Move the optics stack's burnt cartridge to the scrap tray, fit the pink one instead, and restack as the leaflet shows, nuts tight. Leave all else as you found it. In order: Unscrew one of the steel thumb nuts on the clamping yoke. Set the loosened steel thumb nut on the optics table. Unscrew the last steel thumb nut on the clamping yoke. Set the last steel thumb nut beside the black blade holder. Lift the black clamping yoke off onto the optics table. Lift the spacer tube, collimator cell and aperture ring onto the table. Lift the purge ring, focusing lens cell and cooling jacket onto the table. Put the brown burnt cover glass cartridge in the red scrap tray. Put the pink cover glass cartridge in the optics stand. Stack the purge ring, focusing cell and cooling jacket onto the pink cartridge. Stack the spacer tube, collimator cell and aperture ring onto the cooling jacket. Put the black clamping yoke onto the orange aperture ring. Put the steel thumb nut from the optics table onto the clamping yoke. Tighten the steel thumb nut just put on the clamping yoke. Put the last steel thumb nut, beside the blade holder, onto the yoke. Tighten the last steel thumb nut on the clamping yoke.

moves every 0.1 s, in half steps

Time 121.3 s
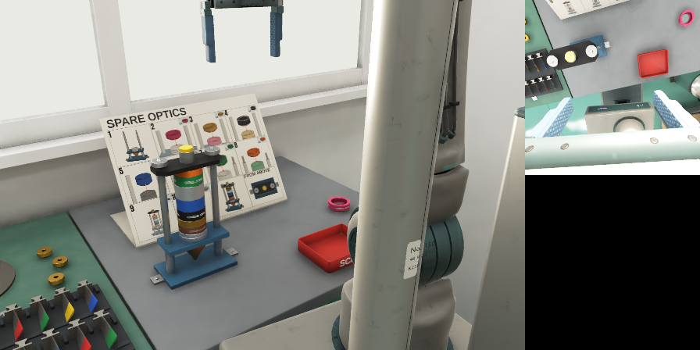C523 R493532454500600500590500544110e542483381

hold
R496508501500508500500
R490520503500522500500
R483532507498548501500
R480540508498576501500
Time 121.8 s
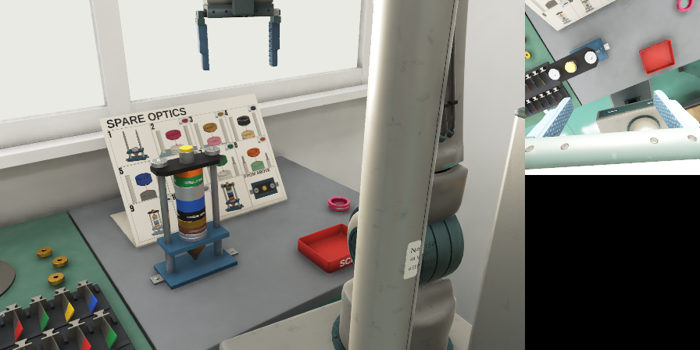C523 R491537455500600499598500520110e541483382

R480542508500598500500
R479542506500608500500
R479542506500614500500
R478542511500616500500
R478542509500616500500
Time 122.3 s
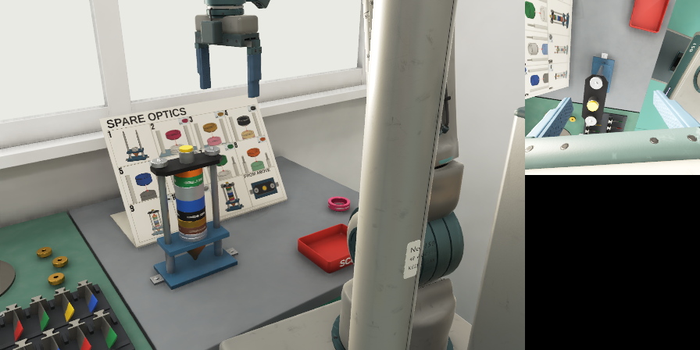C523 R485548457500600500569500428110e539483387

R480542508500614500500
R480542508500614500500
R480542508500616500500
R480542508500612500500
R480542508500604500460
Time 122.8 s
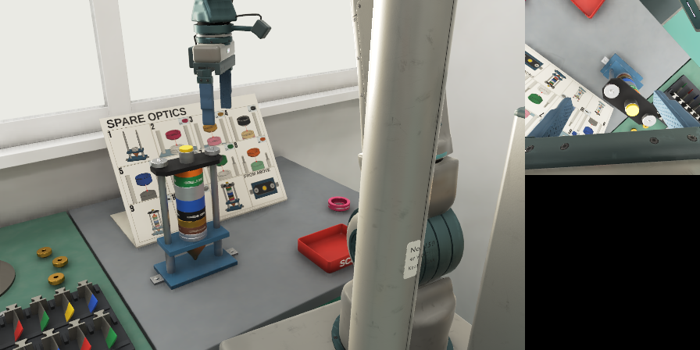C523 R480559459500600500473500404107e535484392

R480540508500584500460
R481534508500556500460
R489524504500530500469
R496510501500512500500
hold
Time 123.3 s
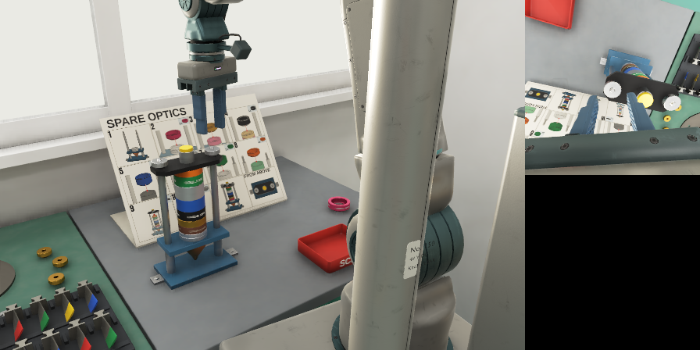C523 R476566460500600499440500420039e532486396

hold
R500500500
R500506500502502499500
R500514500502506499500
R500518500500510500500
R500520500500510500500
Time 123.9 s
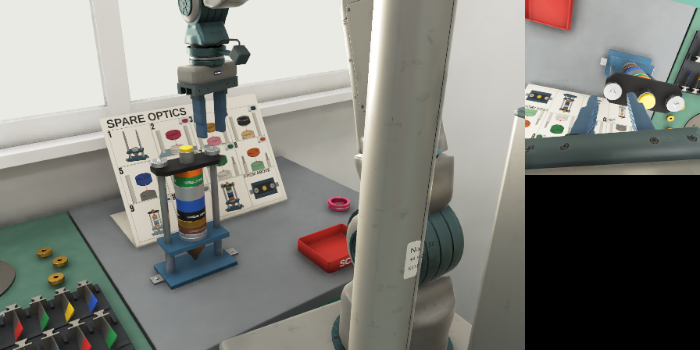C523 R476568460500600500437500422039e532486397

R500528500500506500500
R500534500
R500534500
R500528500
R502518499
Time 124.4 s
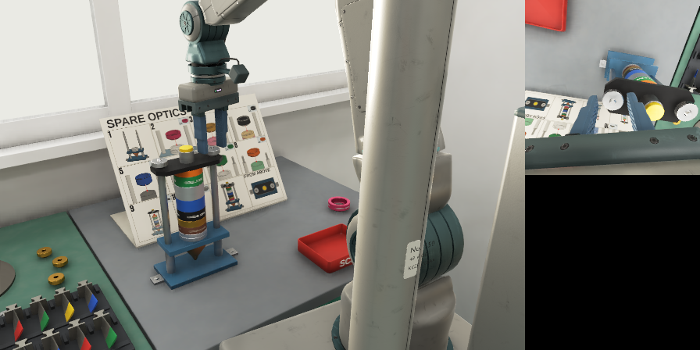C523 R476576460500600500435500424039e530486399

R500508500500500500461
R500502500
hold
hold
R501500502500496500500
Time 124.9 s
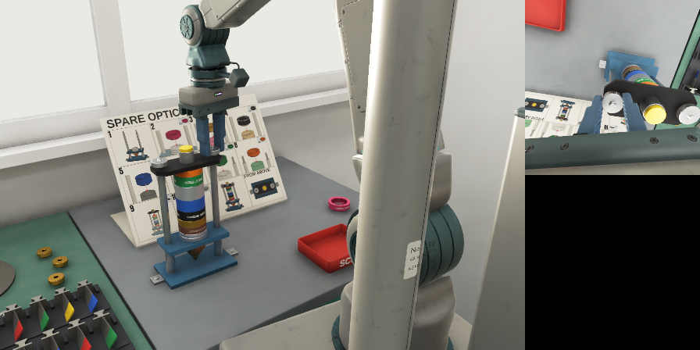C523 R476577460500600500435500424027e530486399

R501500502500478500500
R501500502500454500500
R501500502500420500500
R501500502501394502500
R500500500501380502500
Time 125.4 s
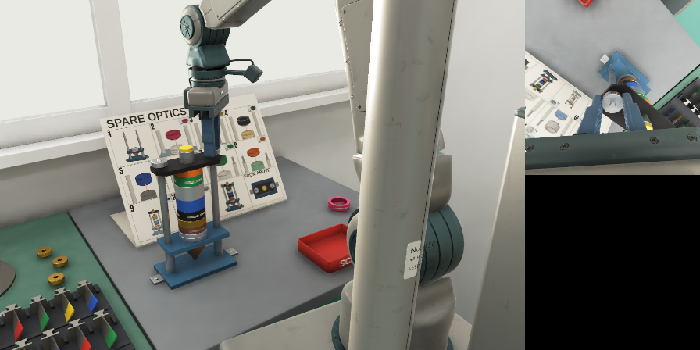C523 R476577460500600500494500400027e530486399

R500500500500378500500
R500500500500378500500
R500500500500378500500
R500500500501378502500
R500500500501378502500
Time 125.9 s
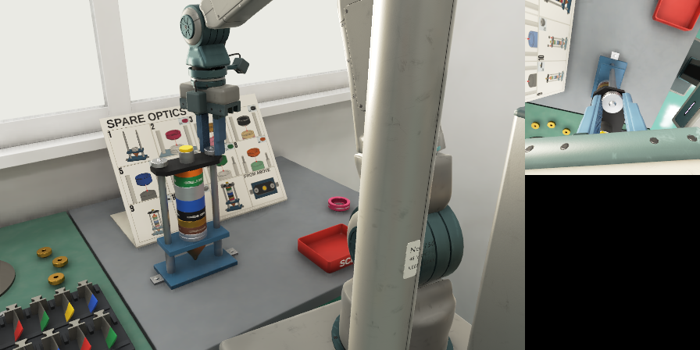C523 R476577461500600500587500451027e531486400

R502500499501378502500
R502500499501378502500
R502500499501378502500
R502500499501378502500
R502500499501378502500
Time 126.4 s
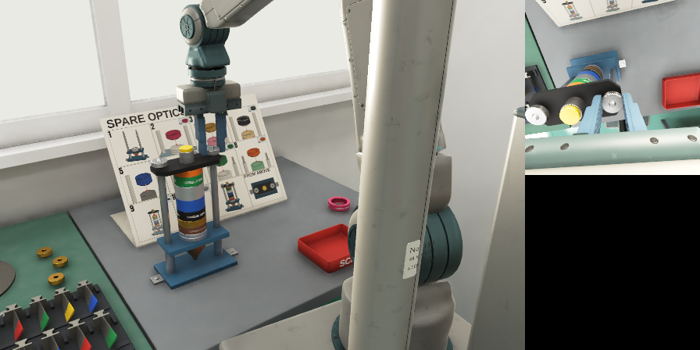C523 R476577461500600500582500557027e533487401

R502500499500378500500e511500509
R502500499500378500500
R502500499500380500500
R502500499500380500500
R502500499501378502500
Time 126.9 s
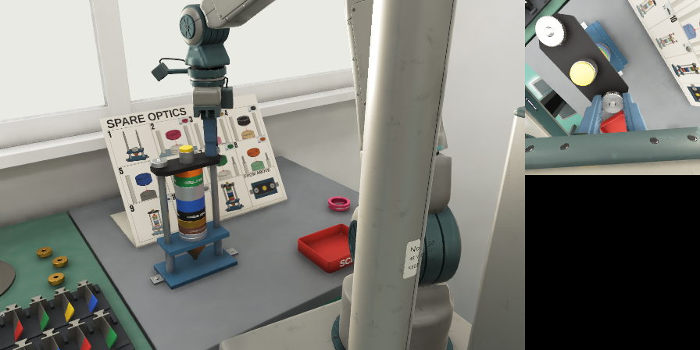C523 R476577460500600500486500599027e535487403

R502500501501378502500
R502500501500378500500
R502500501500378500500
R502500501501378502500
R502500501501378502500
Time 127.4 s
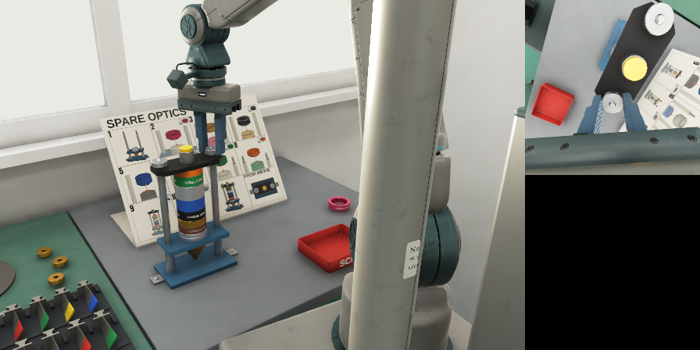C523 R476577460500600499405500531027e537487405

R502500501502378501500
R502500501502378501500
R502500501501384502500e517504514
R501500502501406502500
R501500502501434502500
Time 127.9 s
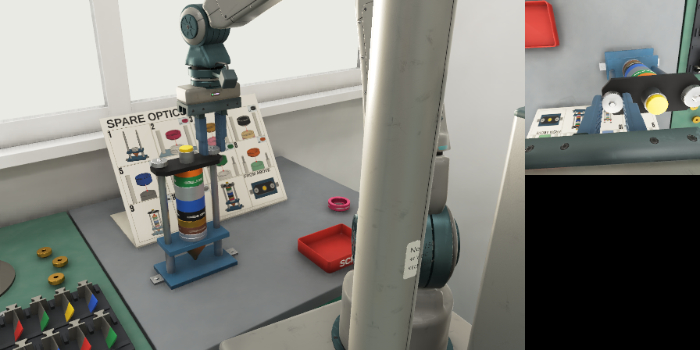C523 R476577460500600500421500438027e540488408

R501500502501464502500
hold
hold
hold
R501500502500502500512
hold
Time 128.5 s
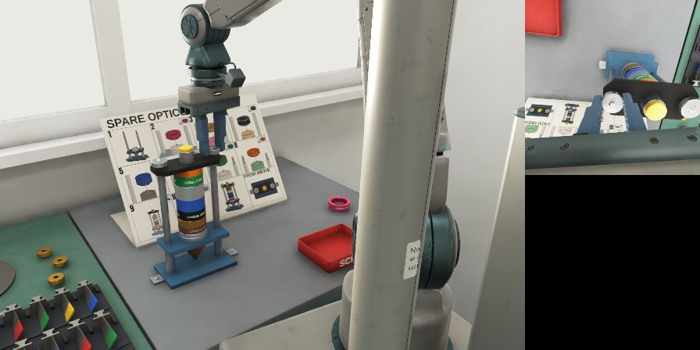C523 R476577461500600500428501430038e540488408

hold
hold
R499498498500516500500
R499500498500546500500
R499500498500576500500
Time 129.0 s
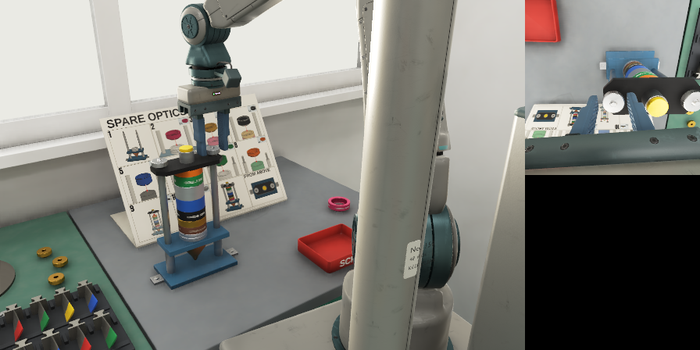C523 R476577461500600500418500442039e540488408

R500500500500602500500
R500500500500616500500
R500500500500622500500
R500500500500622500500
R500500500498622501500
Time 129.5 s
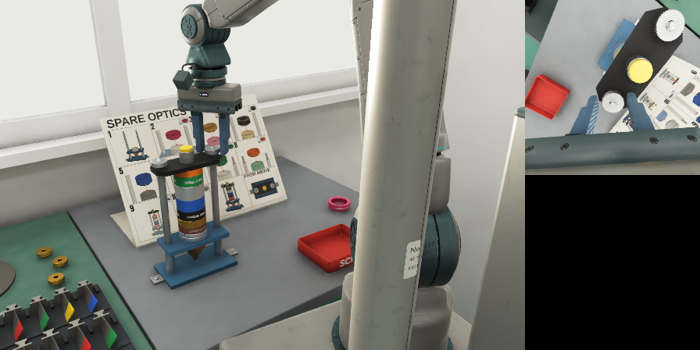C523 R476577460500600500408500540039e537487405

R500500500498620501500
R501500502499620498500
R500500500499622498500
R500500500500622500500
R502500499500622500500
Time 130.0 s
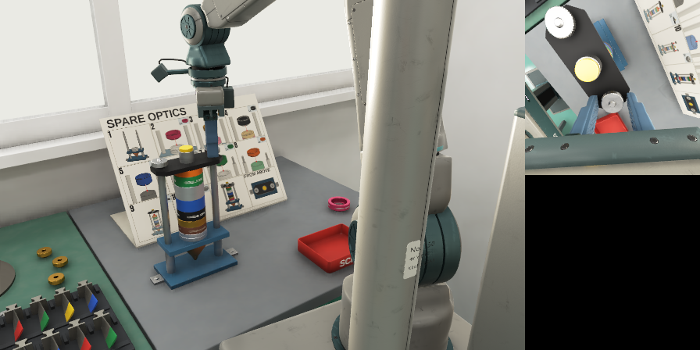C523 R476577461500600500495500600039e534487403

R502500499500622500500
R500500500498622501500
R500500500498622501500
R500500500499622498500
R500500500499620498500
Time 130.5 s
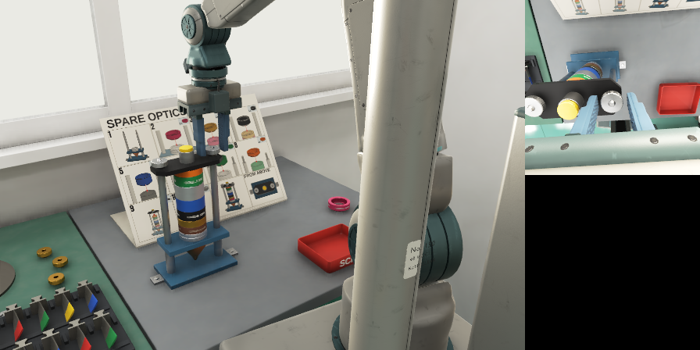C523 R476577460500600500588500548039e533486401

R500500500500620500500
R500498500500622500500
R500498500500622500500
R500500500500622500500
R500502500500612500500
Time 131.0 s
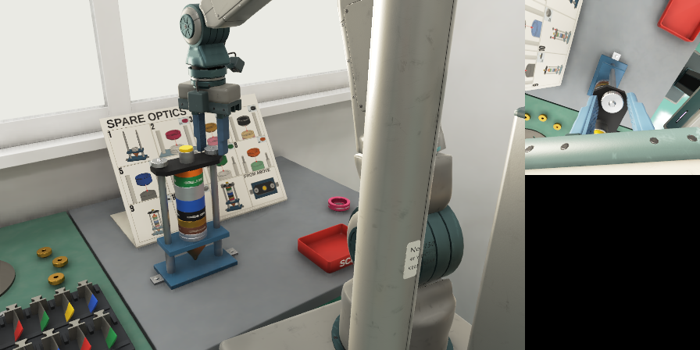C523 R476577460500600500582500443039e531486400

R500500500500594500500
R501500502500564500461
hold
R500500500500506500500
hold
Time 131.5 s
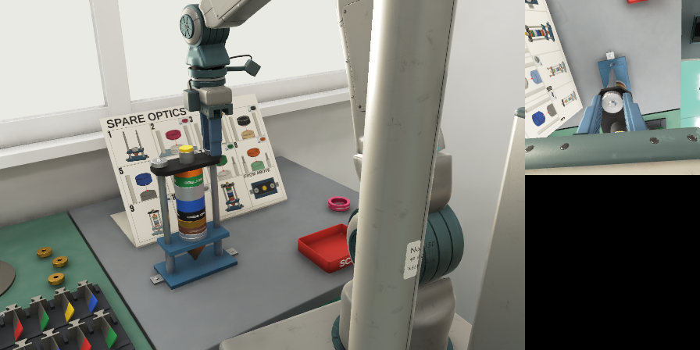C523 R476577460500600500546500411027e531486399

R500500500500484500500
R500500500500454500500
R500500500500422500500
R500500500500398500500e511500509
R500500500500384500500
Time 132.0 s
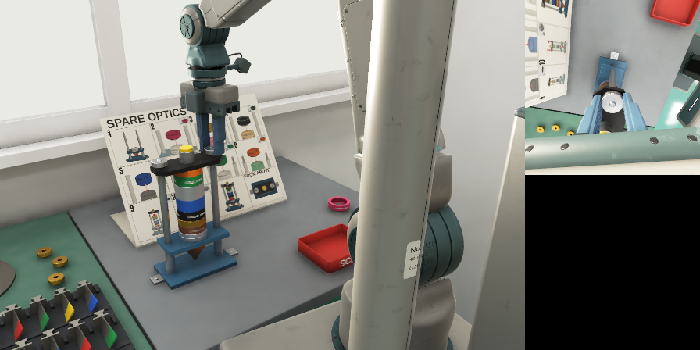C523 R476577461500600500584500445027e532486400

R502500499500380500500
R502500499500378500500
R502500499500378500500
R502500499500378500500
R502500499500378500500
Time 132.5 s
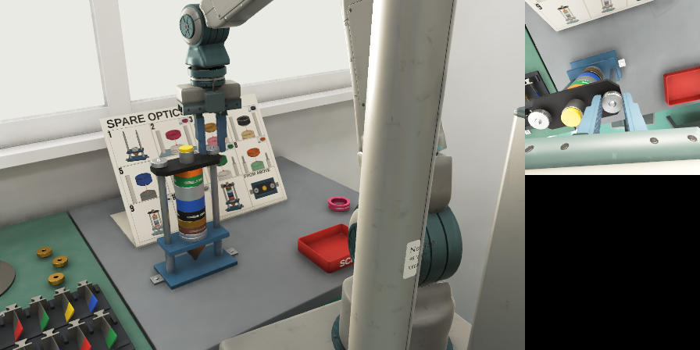C523 R476577461500600500586499551027e533487402

R502500499500378500500
R502500499500378500500
R502500499500378500500
R502500499500378500500
R502500499500380500500
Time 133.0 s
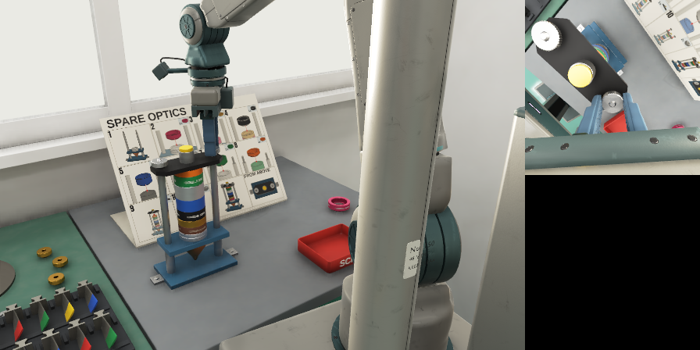C523 R476577460500600500493500600027e535487403

R502500499500380500500
R502500499498378501500
R502500499498378501500
R502500499500378500500
R502500499501378502500
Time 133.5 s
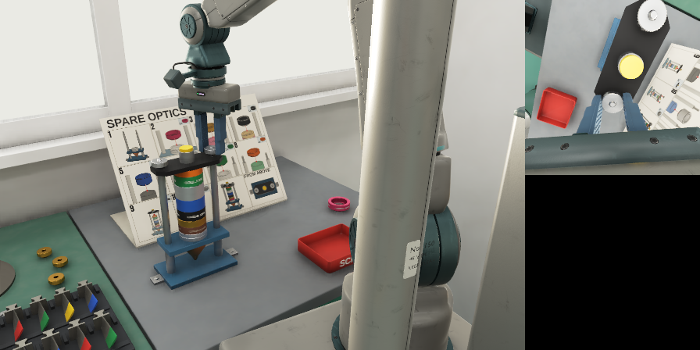C523 R476577460500600500407500538027e536487405

R502500499501378502500e514504512
R500500500501378502500
R500500500501388502500
R500498500501406502500
R500498500501436502500
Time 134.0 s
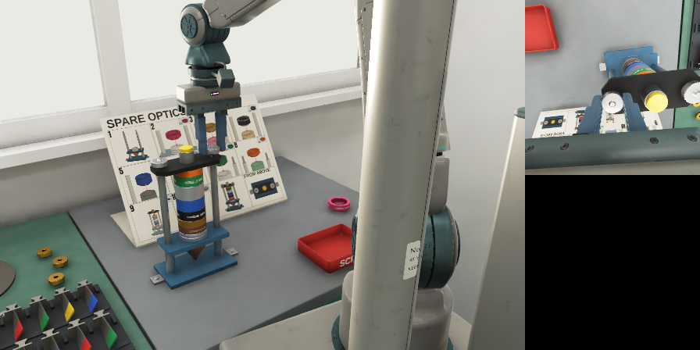C523 R476577460501600500420500441027e540488408

R500498500501470502500
hold
hold
R500500500500500500512
hold
